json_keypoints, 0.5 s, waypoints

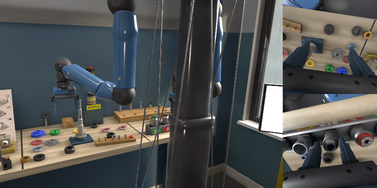R 333 -243 112, 0 0 -100, -6 100 0, 44. L 290 423 203, 0 0 -100, 0 100 0, 94. Base. Camera -784 538 548, 88 -42 -24, -43 -90 2
{"right": {"points": [333.4, -242.8, 231.7, 335.2, -275.2, 111.8, 331.6, -211.0, 111.6]}, "left": {"points": [289.9, 423.0, 323.4, 290.2, 480.3, 203.6, 290.2, 366.3, 203.3]}, "base": [0.0, 0.0, 0.000]}

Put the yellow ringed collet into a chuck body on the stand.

{"right": {"points": [374.9, -218.7, 251.3, 376.7, -251.2, 131.4, 373.2, -187.0, 131.2]}, "left": {"points": [289.7, 423.3, 323.4, 290.0, 480.6, 203.6, 290.0, 366.6, 203.3]}, "base": [0.0, 0.2, 0.000]}
